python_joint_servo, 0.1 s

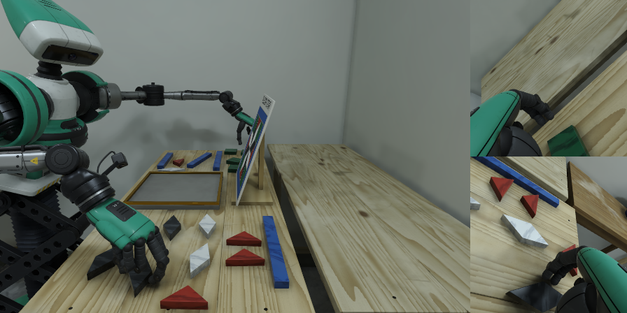R joints -46 78 56 114 61 -57 37, 483 -476 818, -1 0 -100, 96 -28 -1, 48, tips 15 15 124, 24 78 125, 7 78 125, -10 40 66, -22 40 60. L joints 101 53 -87 66 85 -53 6, 705 362 856, 0 -1 -100, -99 14 0, 60, tips 15 -9 124, 24 -84 125, 6 -84 125, -10 -40 66, -21 -39 59. Torso joints 155. Base. Camera 652 -926 1155, -1 96 -27, 100 1 0
right.servo_j([-0.800, 1.356, 0.970, 1.992, 1.072, -0.998, 0.639])
right.gripper.move(0.048)
right.move_thumb(0.015, 0.015, 0.124)
right.move_index(0.024, 0.078, 0.125)
right.move_middle(0.007, 0.078, 0.125)
right.move_ring(-0.010, 0.040, 0.066)
right.move_little(-0.022, 0.040, 0.060)
left.servo_j([1.763, 0.928, -1.520, 1.151, 1.487, -0.923, 0.099])
left.gripper.move(0.060)
left.move_thumb(0.015, -0.009, 0.124)
left.move_index(0.024, -0.084, 0.125)
left.move_middle(0.006, -0.084, 0.125)
left.move_ring(-0.010, -0.040, 0.066)
left.move_little(-0.021, -0.039, 0.059)
torso.move(0.155)
base.move(0.000, 0.000, 0.000)

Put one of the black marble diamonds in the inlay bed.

right.gripper.move(0.043)
right.move_thumb(0.015, 0.019, 0.124)
right.move_index(0.024, 0.074, 0.125)
right.move_middle(0.007, 0.074, 0.125)
right.move_ring(-0.009, 0.040, 0.066)
right.move_little(-0.021, 0.040, 0.060)
left.move_thumb(0.015, -0.010, 0.124)
left.move_middle(0.006, -0.085, 0.125)
left.move_ring(-0.011, -0.040, 0.066)
